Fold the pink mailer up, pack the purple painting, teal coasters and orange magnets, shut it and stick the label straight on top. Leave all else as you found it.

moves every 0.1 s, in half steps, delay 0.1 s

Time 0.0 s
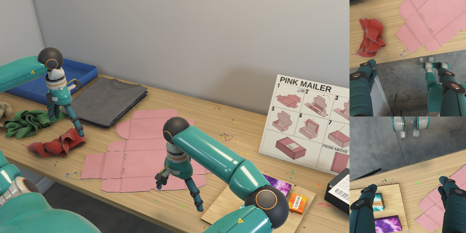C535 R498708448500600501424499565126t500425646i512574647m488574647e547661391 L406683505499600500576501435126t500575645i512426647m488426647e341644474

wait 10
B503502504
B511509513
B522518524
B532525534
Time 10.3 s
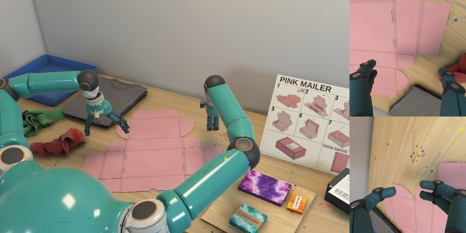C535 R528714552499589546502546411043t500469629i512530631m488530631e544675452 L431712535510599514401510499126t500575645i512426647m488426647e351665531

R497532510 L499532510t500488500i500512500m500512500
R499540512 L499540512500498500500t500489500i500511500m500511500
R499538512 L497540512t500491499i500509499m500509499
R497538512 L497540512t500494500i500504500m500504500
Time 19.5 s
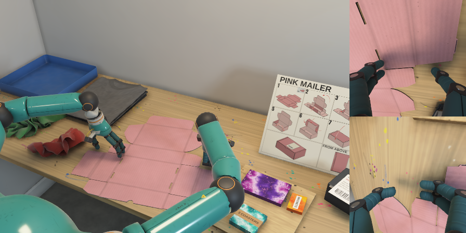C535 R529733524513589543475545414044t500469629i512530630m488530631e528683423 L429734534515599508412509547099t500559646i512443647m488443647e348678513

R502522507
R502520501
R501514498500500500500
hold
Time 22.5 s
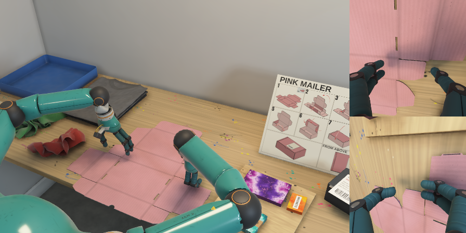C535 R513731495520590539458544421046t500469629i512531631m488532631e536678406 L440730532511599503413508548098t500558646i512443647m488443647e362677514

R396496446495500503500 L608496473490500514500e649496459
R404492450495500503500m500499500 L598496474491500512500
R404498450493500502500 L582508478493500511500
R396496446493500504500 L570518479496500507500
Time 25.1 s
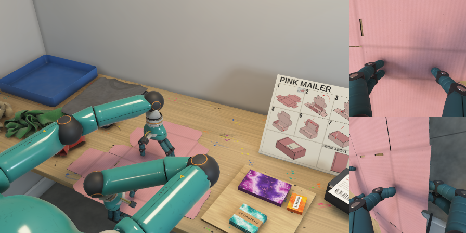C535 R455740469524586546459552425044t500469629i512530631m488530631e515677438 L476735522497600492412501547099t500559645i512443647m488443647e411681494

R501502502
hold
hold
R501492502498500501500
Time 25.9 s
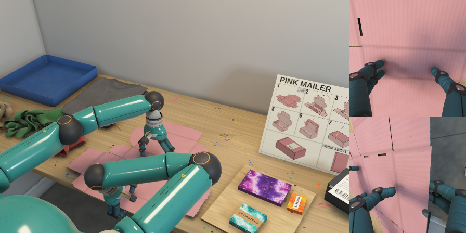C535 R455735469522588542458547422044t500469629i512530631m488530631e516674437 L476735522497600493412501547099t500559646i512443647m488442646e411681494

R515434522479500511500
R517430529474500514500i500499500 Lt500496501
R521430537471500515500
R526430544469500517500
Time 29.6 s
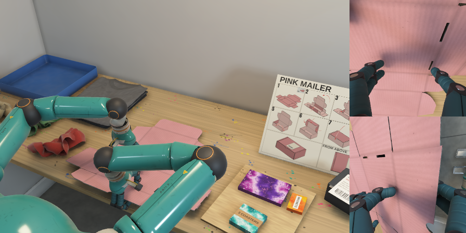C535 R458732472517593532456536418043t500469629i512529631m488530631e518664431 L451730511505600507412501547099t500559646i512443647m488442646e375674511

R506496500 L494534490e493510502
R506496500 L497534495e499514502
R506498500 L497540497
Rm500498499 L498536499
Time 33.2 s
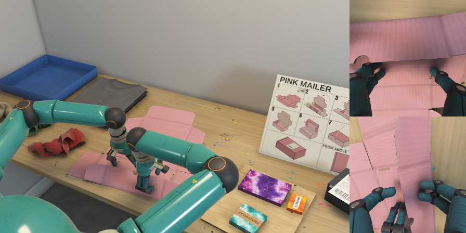C535 R475732487511596524455527415041t500469630i512530630m488526627e525667424 L450735508505600509412500547098t500556645i512439646m488444646e373676512

R503524503m500512508
Rm500512509
Rm500513509
hold
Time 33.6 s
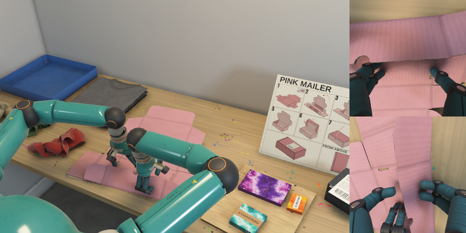C535 R475732487511596524455526414043t500469629i512530630m488530629e525668424 L450735508505600509412501547098t500556645i512438646m488443647e373676512

Rm500511509
hold
hold
hold
hold
Rm500508507
hold
Rm500507507
hold
Rm500506507
hold
hold
Rm500505507
hold
hold
R505524503m500505507
hold
Rm500505506
Rm500504506
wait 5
Rm500503506
hold
hold
hold
Rm500503505
hold
hold
hold
hold
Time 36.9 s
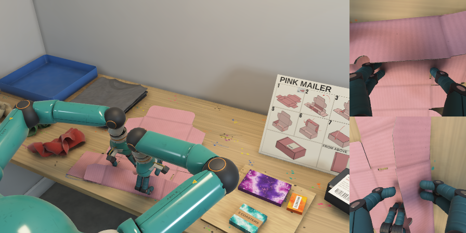C535 R475732487510597524455526414044t500469629i512530630m488531630e525668424 L450735508505599509412501547098t500556645i512438646m488443647e373676512

Rm500502505
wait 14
Rm500502505
hold
hold
hold
hold
hold
Rm500501506
hold
hold
hold
hold
Rm500502506
hold
hold
hold
hold
hold
hold
hold
hold
hold
hold
hold
hold
Rm500503506
R507518506
R507502506
R509484506499500496500
R519480515499488498500
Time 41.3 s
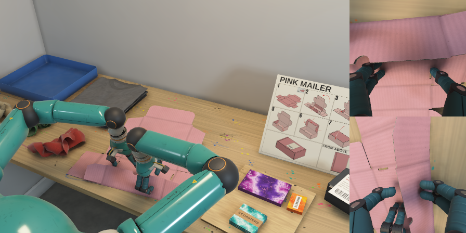C535 R475731487511597524456526414045t500469629i512530630m488532633e525667424 L450735508505600508411501547098t500556645i512438646m488443647e373676512

R525484521501478498500m500497500
R517488506498482499500m500494498
R500490484496492501500m500492496
R489490470496500501500m500493496
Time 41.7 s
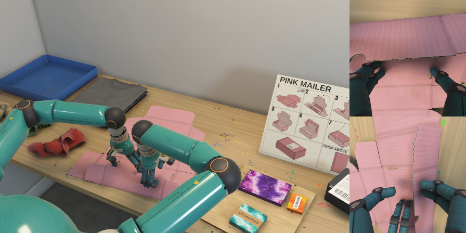C535 R478727489509597524465525410046t500469630i512530630m488535636e526666422 L450735508505600508411501547099t500557645i512439646m488443647e373676512

R486494467496500501500m500494496
R486500467496500501500m500495497
R488504468m500497497e503488488
R489506472502500499500e505490487
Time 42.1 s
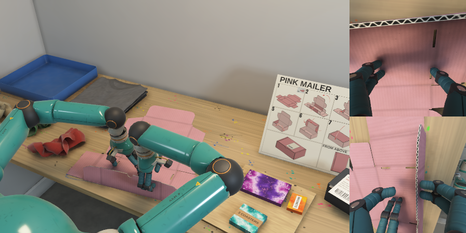C535 R476725482508597521466522409043t500469629i512530630m488529631e527665420 L450735508505600508412501547099t500557645i512439646m488443647e373676512

R492506477505500497500m500501500
R495504488m500502501
R499504498
Rm500502500
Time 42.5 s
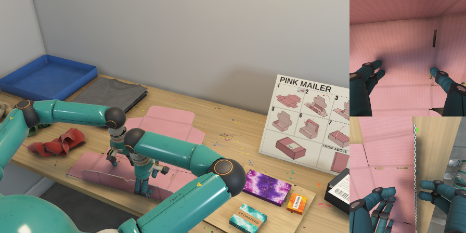C535 R474726477509597523466525409043t500469629i512530630m488528630e528664418 L450735508505600508412501547099t500557645i512439646m488443647e373676512

Rm500501500
R502496501 L496520501t500501501
R502474501 L496502499500500500500t500502501m500499500
R506452502 L495484495502500499500t500504501i500502501m500498500
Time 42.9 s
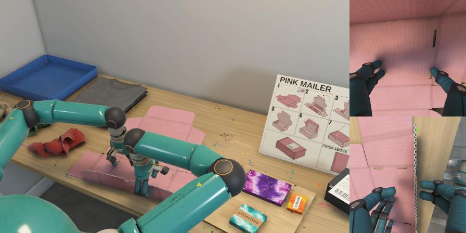C535 R474726477509597523466524409043t500469629i512530630m488529630e528664418 L450735508505600508412501547098t500556645i512438646m488443647e373676512

R518446503501506504500 L494476484510496492500t500504500m500497500
R531450506499512510500 L492478475520490489500
R558462515499524520500 L492490469524488488500
R580472525498536531500 L492498469524488486500
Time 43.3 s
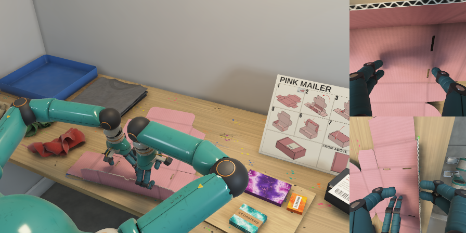C535 R477715478506597523461523411043t500469629i512530630m488529630e529660413 L448732505509598516410501543103t500560646i512440647m488441647e371673512

R589486540497544536500e521514460 L494506474520490489500
R582496557497548536500e510516486 L497510481515492491500
R567508575495550534500e499524520 L498518491
R551518588493552533500e488524544 L499524498
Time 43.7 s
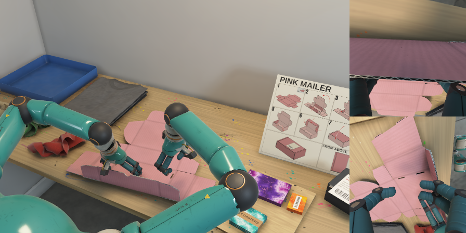C535 R495711486488597521432508427043t500469629i512530630m488529630e533663406 L447732500515594532407503537103t500561646i512440647m488441647e371672512

R544522598493552533500 L498528499
R544524598493552533500 L500526500
R543524598494554531500 L500526500
R543524598494552531500
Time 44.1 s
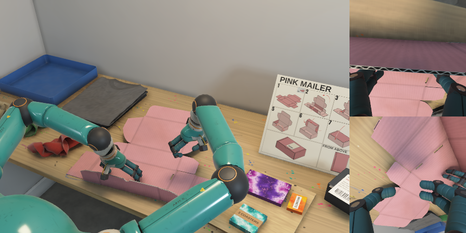C535 R505714506472593523410484458043t500469629i512530630m488529630e529669418 L447735500516593533407504536104t500561645i512441646m488441647e371674512

R536520584495542526500 L498526501
R528518565497534520500 Li500498501
R524514558497530518500 Lt500499501
R520512549498526514500
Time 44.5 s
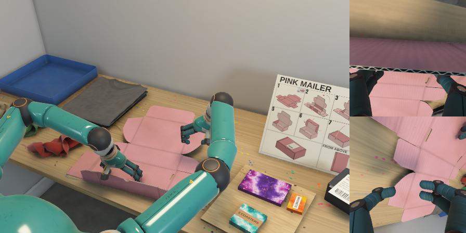C535 R512718524463588530407464489043t500469629i512530630m488529630e520676433 L448735500516593533407504536104t500562645i512441646m488441647e371674512

R509508527498514508500 Lt500498501
hold
hold
Li500498501
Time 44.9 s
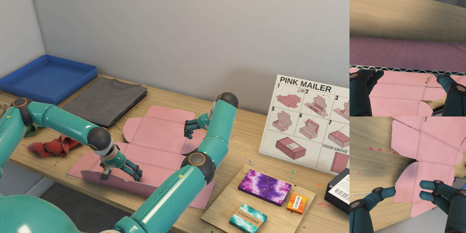C535 R514719530460585533409458500043t500469629i512530630m488529630e512678441 L447735500516593533407503536104t500561645i512441647m488441647e371674512

hold
R503504503
R503528503 Li500497500
R501556504
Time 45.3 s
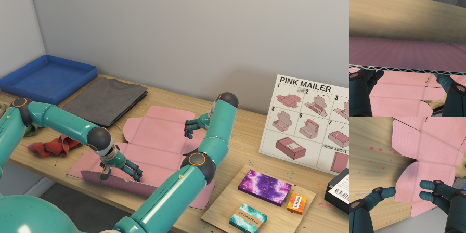C535 R514720530461586533409458500043t500469629i512530630m488529630e512678441 L447735500516593533407504536104t500561645i512441647m488441647e371674512

R496564507
R485554511e502520499 Lt500498501
R469536515
R458514518502498501500 Li500497500
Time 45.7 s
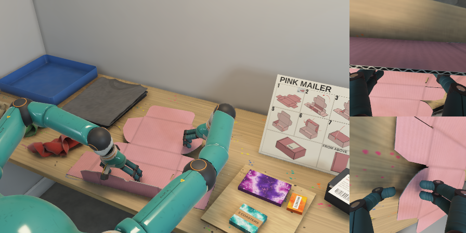C535 R511732532460586533409458500043t500469629i512530630m488529630e513684441 L447735500516593533407503536104t500561646i512441647m488441647e371674512

R458490510507490504500
R464472497511482507500
R476456481518472511500 Li500497500
R482442466525462515500
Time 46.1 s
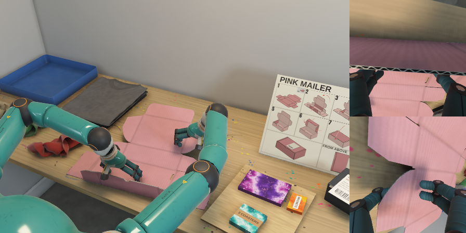C535 R503728532454582534411455489043t500469630i512530630m488529630e514684439 L447735500516593533407503536103t500561646i512440646m488441647e371674512

R485440453530458518500
R483446448530456518500e540504449
R482458444533456517500
R479464439535456515500 Lt500498500
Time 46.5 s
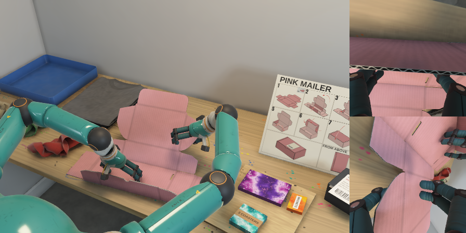C535 R499715521435568533426452453044t500468630i512530630m488529630e524684429 L447735500516593533407503536104t500561646i512441646m488441647e371674512

R478474434533454515500
R478480432532452511500t500502499
R479490428530452506500t500503499e520514464
R480500427527452499500e516514469 Li500496501
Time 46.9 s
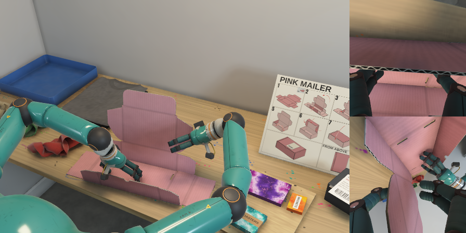C535 R494710506419554524452463421045t500468629i512530630m488529630e530689420 L447735500516593533407504536104t500561645i512440646m488441647e371674512

R479508424528456495500t500503500e518526461
R480514427529464493500t500503500e521532452 Lt500498501
R488514449520478495500t500503500e515524467
R497508481509490498500
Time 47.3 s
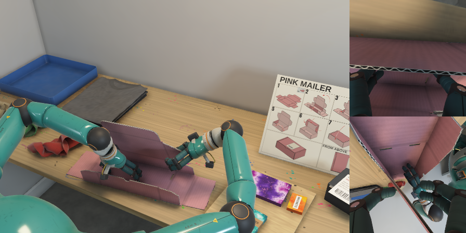C535 R489712489417554511478485404043t500469630i512530630m488529630e535695409 L447735500517593533407504536103t500561645i512440647m488441647e370674512

Li500496500
Lt500498501
Li500496499
R501502502
hold
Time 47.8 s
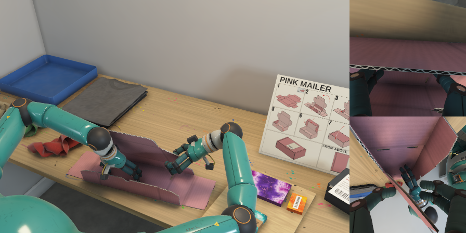C535 R489712489417554510479485403043t500470630i512530630m488529630e535695409 L447735500516593533407504536103t500561645i512440647m488441647e371674512

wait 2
Lt500498501
Rt500501499
R501502502
Rt500500499
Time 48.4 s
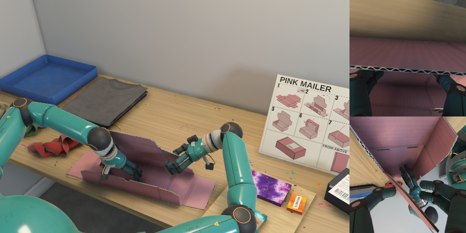C535 R489712489417554510479485403042t500470629i512530630m488529630e535695409 L447735500516593533407503536103t500561645i512440646m488441647e371674512

R504500509498504499500
R512494540484518504500 Lt500498501
R522490574469532508500
R524494591463546507500
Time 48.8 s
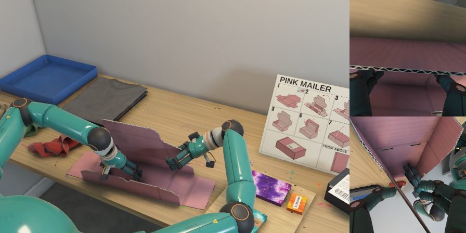C535 R491710494416553513471477407043t500470629i512530630m488529630e534695411 L447735500516593533407503536103t500561646i512440646m488441647e371674512

R524504591465554501500t500500501e479476542
R527514588464556495500e478474538
R530524582463554490500e474470545
R539528564468546489500 Li500497501
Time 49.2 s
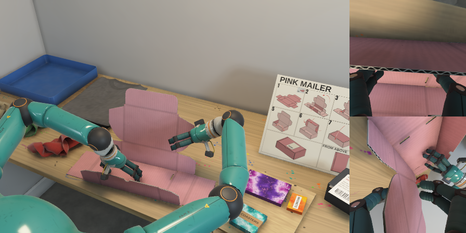C535 R496712513425559528440456433043t500469629i512530630m488529630e529690422 L447735500516593533407503536103t500561646i512440646m488441647e371674512

R549524542474536489500
R559514511484522490500 Lt500499501
R565500482490510491500
R554480450489506485500
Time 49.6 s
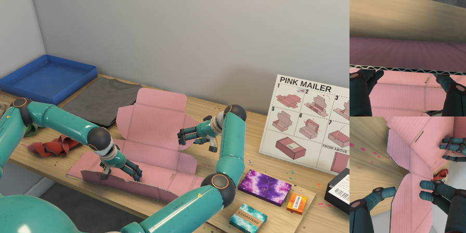C535 R509715518437570533424452457043t500470630i512530630m488529630e525685428 L447735500516593533407503536103t500561646i512440647m488441647e371674512

R533464428486506476500
R509450409482508466500e545440417 Li500496500e501512502
R492446403479512463500e534434416
R473458406478522465500e525444420 Lt500498500
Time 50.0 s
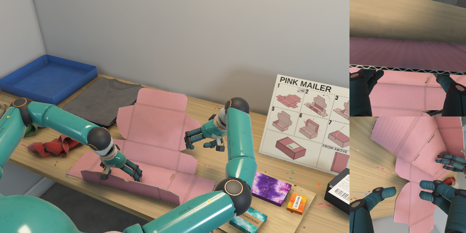C535 R513707502453584528413463466043t500470630i512530630m488529630e532678416 L447735500516593533407503536103t500561646i512441647m488441647e371674512

R455476412481530468500e516450430 Li500496499
R432492414483540469500
R417502414485550469500
R408508416487554470500 Li500496500
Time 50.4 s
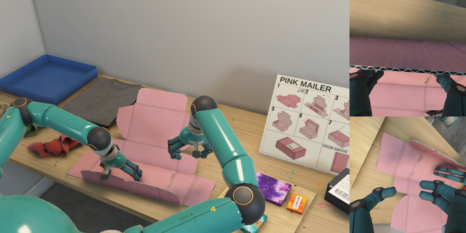C535 R502703482482595525402483494043t500470630i512530630m488529630e536667400 L447735500516593533407503536103t500561645i512440646m488441647e371674512

R406508417487554470500
R434508443491540479500
R473504476
hold
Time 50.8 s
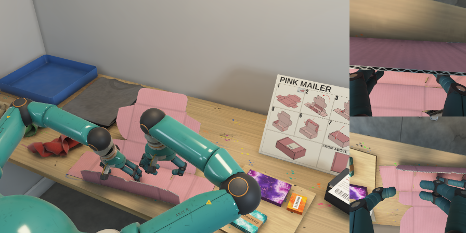C535 R487704467508597521404502527043t500470630i512530630m488529630e534660401 L447735500516593533407503536103t500560645i512440646m488441647e371674512

R501502502498500501500 Lt500499501
hold
hold
Rt500497503i500503503m500503503
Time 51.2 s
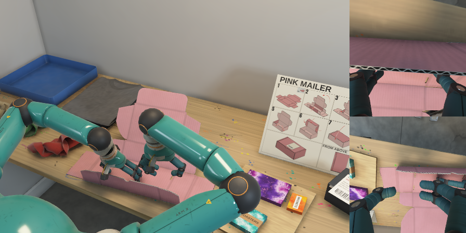C535 R486704467508598520404502527043t500470630i512530630m488529630e534660402 L447735500516593533407503536103t500561646i512440646m488441647e371674512

Rt500487512i500514512m500514512
Rt500473516i500530516m500530516
Rt500461512i500538512m500538512
Rt500472506i500526506m500526506 Li500497500
Rt500482500
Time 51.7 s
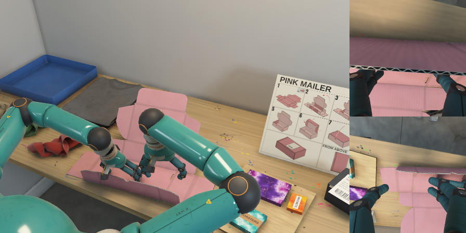C535 R486704467507598520404502527096t500444646i512558646m488557646e534660402 L447735500516593533407503536103t500561646i512440646m488441647e371674512

Rt500492499i500506500m500507500 Lt500499500
Rt500496499
Rt500500499i500500499m500500499
R489512495500504500500t500512500i500489500m500489500e498494501
R473524487501510502500t500512500 Lt500499501
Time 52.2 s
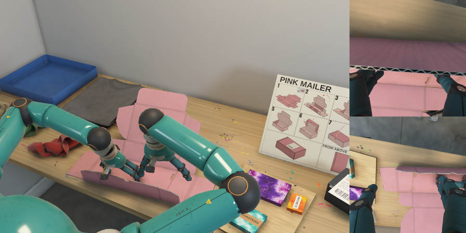C535 R486704467508598520404502528126t500426646i512572647m488572647e534660402 L447735500516593533407503536104t500561645i512440646m488441647e371674512

R467534485503512503500t500512500i500489500m500489500
R469538486503512503500t500508499i500490499m500490499
R478542490502508501500t500506500i500490500m500490500
R489544495500504500500t500505500i500489500m500489500
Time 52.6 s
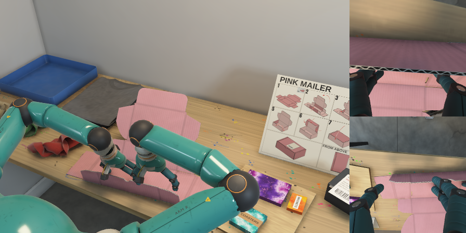C535 R479713463508597521407500536096t500442646i512555647m488556647e533661404 L447735500516593533407503536104t500561645i512440646m488441647e371674512

R496546499t500505500i500488500m500488500
R499548502t500507500i500489500m500489500
R499548502t500508500i500489500m500489500
R501548502t500509500i500495500m500495500e506518502
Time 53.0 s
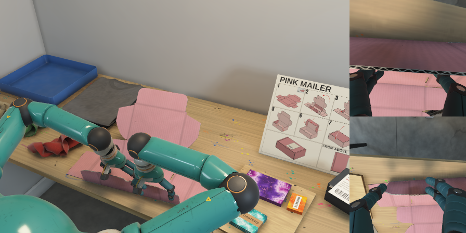C535 R478721463508597521407500537079t500448646i512544647m488544647e534664405 L447735500516593533407503536104t500561645i512440646m488441647e371674512

R510536511500492500500t500508500i500495500m500495500e502510499
R522516520499478496500t500509500
R527502524494460492500t500498500 Li500497501
R523500523490446491500t500508499i500491499m500490499
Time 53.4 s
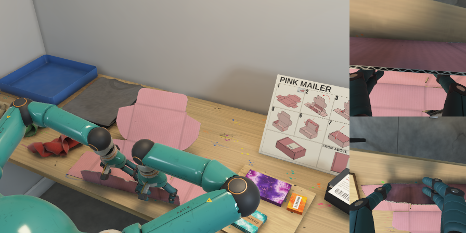C535 R481727465508597521403502526064t500458646i512538647m488539647e535667406 L447735500516593533407503536104t500561645i512440646m488441647e371674512

R517502523488434491500t500504500i500499500m500499500
R512502526486426492500t500510499i500494499m500494499
R505498528483426494500t500501500i500504500m500504500 Li500496500
R497498528483430495500e488500532
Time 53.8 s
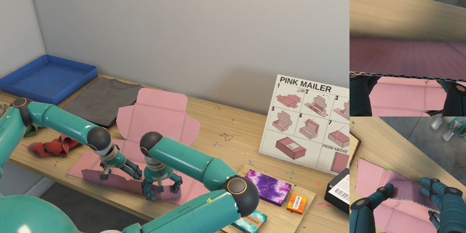C535 R484727470505599515403509476054t500462645i512534646m488534646e534668407 L447735500516593533407504536104t500561645i512441647m488441647e371674512

R489498526486436496500e485498533
R483498525488438499500e485502533
R480498522490450499500
R477498517492466500500
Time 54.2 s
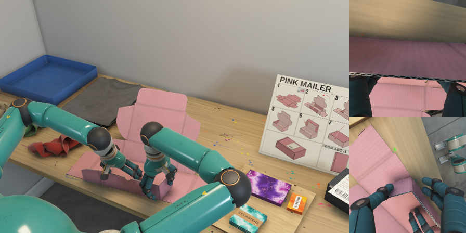C535 R481726475502600507425506434059t500461645i512537646m488537646e531669414 L447735500516593533407504536104t500561646i512440647m488441647e371674512

R476500512496476501500
R478502507498482501500 Li500496499
R484502504498490499500
hold
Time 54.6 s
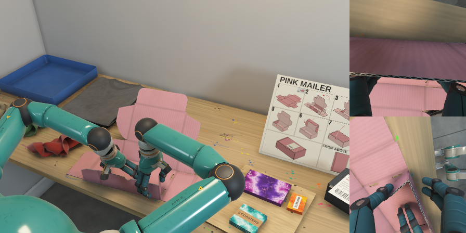C535 R476726476502600504437504422059t500461645i512538646m488538646e528670420 L447735500516593533407503536104t500561646i512440647m488441647e371674512

hold
Li500496500
Ri500498500m500498500
R499502502499498502500i500495500m500495500
R498502501499494502500
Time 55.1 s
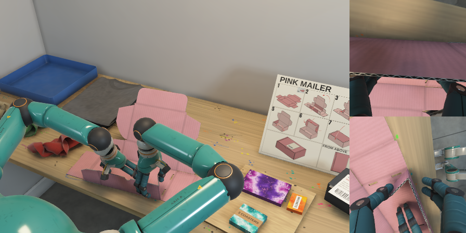C535 R475726476502600504437504422059t500461645i512537646m488537646e528669421 L447735500516593533407503536104t500561646i512440646m488441647e371674512

R496502501500492500500i500495500m500495500
R494502500500492500500i500495500m500495500
R494502500498492499500i500495500m500495500
R496502501498492499500i500495500m500495500
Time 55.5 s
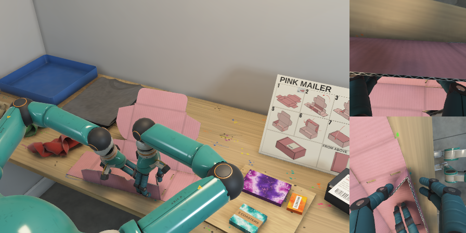C535 R474726476501600504442504419053t500461645i512531646m488531647e528670421 L447735500516593533407503536104t500561646i512440646m488441647e371674512

R496502501500492500500i500495500m500495500
R496502501500494500500i500495500m500495500
R496502501500494500500i500495500m500495500
R496502501500492500500i500495500m500495500 Li500496501
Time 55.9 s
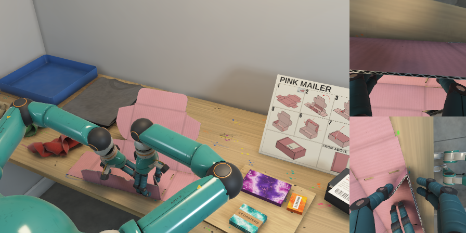C535 R473726476501600503446504416047t500461645i512525646m488525647e527670422 L447735500516593533407503536104t500561646i512440646m488441647e371674512

R496502501i500495500m500495500
Ri500495500m500495500
Ri500495500m500495500
Ri500495500m500495500 Li500496500
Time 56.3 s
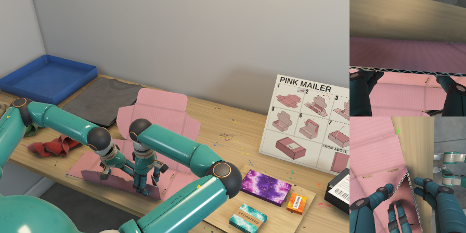C535 R472726475501600504449504414041t500461645i512519646m488519647e527670422 L447735500516593533407504536103t500561646i512440647m488441647e371674512

R502502501i500495500m500495500
Ri500495500m500495500
Ri500495500m500501500
Ri500495500m500501500 Li500496499
